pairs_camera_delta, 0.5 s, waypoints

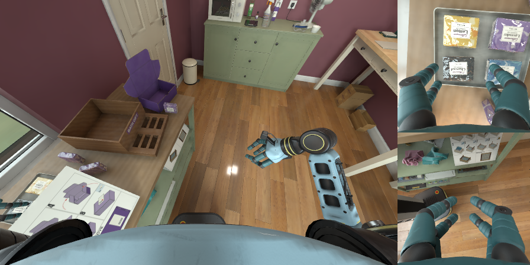R 222 90 546, -48 31 82, 42 -74 52, 22, tips 19 -19 131, 19 19 131, -19 19 131, -19 -19 131. L -719 284 496, -1 38 92, 100 9 -3, 89, tips 19 53 132, 19 -52 131, -19 -51 131, -19 52 132. Base. Head 0 54. Camera 1477, 0 -58 -81

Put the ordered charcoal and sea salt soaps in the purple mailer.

R: position x=+0 y=+0 z=+0 grip=-1 thumb thumb_x=+0 thumb_y=-1 thumb_z=+0 index index_x=+0 index_y=+0 index_z=+0 middle middle_x=+0 middle_y=+1 middle_z=+0 ring ring_x=+0 ring_y=-1 ring_z=+0 | L: position x=-15 y=+31 z=+55 rotation rx=-2.7 ry=-2.0 rz=-0.1 grip=+1 thumb thumb_x=+0 thumb_y=+0 thumb_z=+0 index index_x=+0 index_y=-1 index_z=+0 middle middle_x=+0 middle_y=-2 middle_z=+0 ring ring_x=+0 ring_y=+1 ring_z=+0 | base forward=+0 left=+0 turn_left=+0.0
